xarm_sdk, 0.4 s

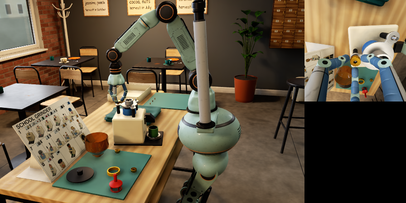R 430 92 243, 0 0 -100, -95 32 0, 32, tips 0 -24 147, 20 12 147, -21 12 147. Base. Camera -233 1433 738, 31 -89 -33, -95 -31 -3
arm.set_servo_cartesian([429.9, 91.6, 243.0, -180.0, 0.2, -108.6])
arm.set_gripper_position(191)
arm.move_thumb(0.0, -24.0, 146.9)
arm.move_index(20.5, 11.8, 147.0)
arm.move_middle(-21.2, 11.7, 147.0)
base.move(0.0, 0.0, 0.0)

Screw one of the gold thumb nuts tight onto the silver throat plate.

arm.set_servo_cartesian([429.9, 91.6, 241.0, -180.0, 0.2, -90.8])
arm.set_gripper_position(46)
arm.move_thumb(0.0, -11.8, 142.8)
arm.move_index(6.6, 3.8, 141.5)
arm.move_middle(-7.2, 4.1, 141.5)
